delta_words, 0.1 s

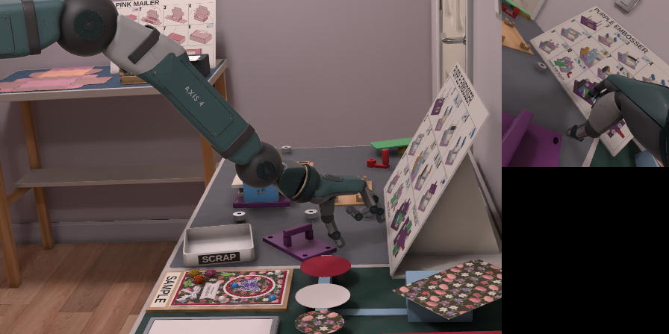R 148 551 1360, 34 93 12, 88 -36 30, 45, tips 15 5 125, 15 88 125, 7 43 74. Base. Camera 591, -2 30 95, 100 8 0

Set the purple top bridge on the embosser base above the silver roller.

R right 1 up 25 away 1 tipaway 0 open 1t500500500i500500500m500500499 B500500500
